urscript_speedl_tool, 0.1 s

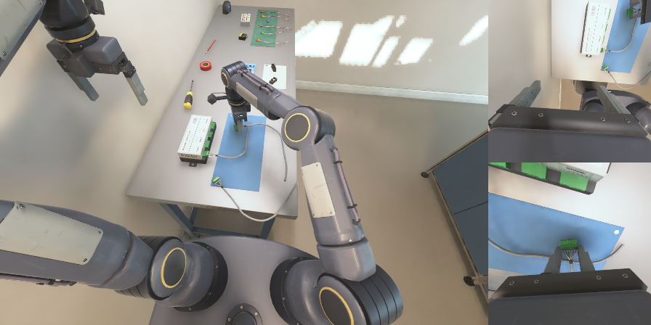R -19 592 561, 4 100 0, -20 0 98, 30. L -290 299 373, 0 100 0, 99 0 -13, 110. Camera 1471, 0 84 54, 100 0 0

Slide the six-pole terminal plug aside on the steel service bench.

speedl(in_tool([-0.023, 0.036, 0.034, -0.01, 0.00, 0.21]), a=5) # right
rq_move(254) # right
speedl(in_tool([0.000, 0.000, 0.000, 0.00, 0.00, 0.00]), a=5) # left
rq_move(0) # left
